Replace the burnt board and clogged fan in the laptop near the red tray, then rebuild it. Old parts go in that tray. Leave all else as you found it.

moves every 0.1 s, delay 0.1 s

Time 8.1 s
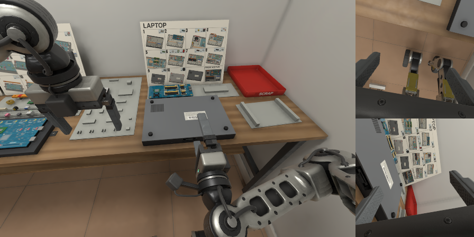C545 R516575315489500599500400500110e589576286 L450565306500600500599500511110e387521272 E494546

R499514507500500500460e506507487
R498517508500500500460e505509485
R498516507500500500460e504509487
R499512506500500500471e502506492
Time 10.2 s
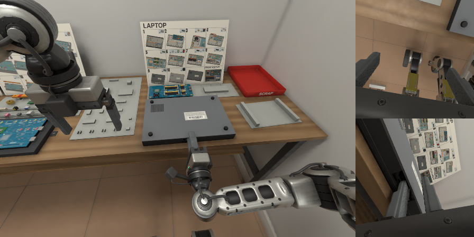C545 R512598328489500599510401501023e588582280 L450565306500600500599500511110e387521272 E494546

R500500500500500506500
R501500500499500512500
R502501500498500516500
R503501500498500518500
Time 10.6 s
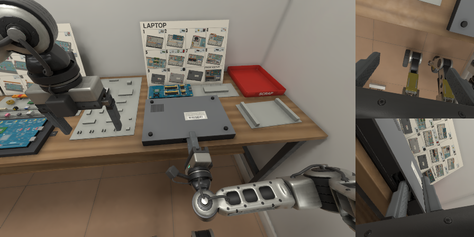C545 R512598328489500599522402503023e589582279 L450565306500600500599500511110e387521272 E494546

R503501500498500519500
R503501500498500518500
R502500500499500515500
R501500500499500511500
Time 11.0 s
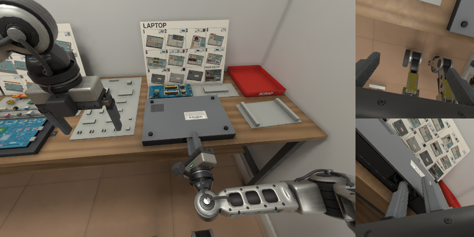C545 R514598328489500599547412506024e590583276 L450565306500600500599500511110e387521272 E494546

R501500500499500506500e500499501
hold
R500500500500500501500
hold
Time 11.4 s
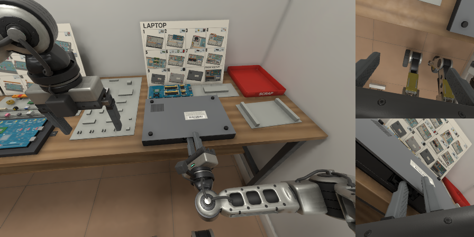C545 R514598328489500599554416506024e591583276 L450565306500600500599500511110e387521272 E494546

hold
R499499500501500494500
R498498500501500488500
R498498500502500484500
R498498500502500482500
